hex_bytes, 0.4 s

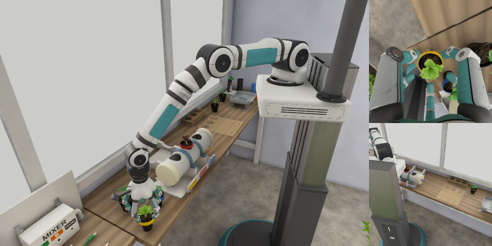R -172 687 654, 0 100 0, 32 0 95, 80, tips 0 -48 147, 46 -15 147, 28 39 147, -28 39 147, -45 -14 147. Base. Camera 785, -1 44 90, 100 3 0

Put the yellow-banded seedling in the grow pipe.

7FD8029678008008007E2800800800800800800800800800800800800800800800800800800
